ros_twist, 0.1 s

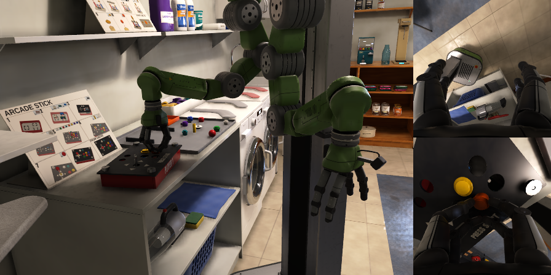R 444 -144 75, 0 0 -100, -98 -22 0, 22, tips 18 -20 146, 18 18 146, -18 6 142, -18 -6 142. L 85 439 75, 0 0 -100, 92 39 0, 126, tips 18 74 147, 18 -74 147, -18 -74 147, -18 74 147. Base. Camera 568 1068 477, -24 -93 -29, -96 27 -5

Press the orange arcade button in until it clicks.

right_twist: {linear: {x: 0.004, y: -0.017, z: 0.001}, angular: {x: 0.00, y: 0.00, z: 0.00}}
right_gripper: {position: 0.007}
right_thumb: {thumb_x: 0.000, thumb_y: -0.019, thumb_z: 0.010}
right_index: {index_x: 0.000, index_y: 0.024, index_z: 0.019}
right_middle: {middle_x: 0.000, middle_y: 0.026, middle_z: 0.009}
right_ring: {ring_x: 0.000, ring_y: -0.026, ring_z: 0.009}
left_twist: {linear: {x: 0.000, y: 0.000, z: 0.000}, angular: {x: 0.00, y: 0.00, z: 0.00}}
left_gripper: {position: 0.126}
left_thumb: {thumb_x: 0.000, thumb_y: 0.000, thumb_z: 0.000}
left_index: {index_x: 0.000, index_y: 0.000, index_z: 0.000}
left_middle: {middle_x: 0.000, middle_y: 0.000, middle_z: 0.000}
left_ring: {ring_x: 0.000, ring_y: 0.000, ring_z: 0.000}
cmd_vel: {linear: {x: 0.000, y: 0.000}, angular: {z: 0.00}}
